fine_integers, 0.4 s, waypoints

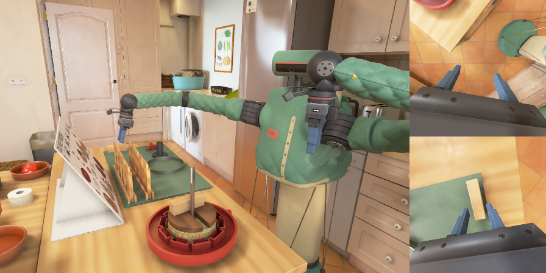R 697 -620 70, 26 -5 -96, -18 -98 0, 40. L 492 339 262, 0 0 -100, -94 -34 0, 76. Base. Camera 1151 674 476, -60 -75 -28, -79 62 2
69673,-61971,7037,30782,-2825,4150,4002,49244,33898,26175,-25699,18031,48,7572,0,0,0

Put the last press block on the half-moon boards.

69473,-61877,3410,30748,-2808,4037,4002,49251,33891,26176,-25709,18037,28,7572,0,-1,-2
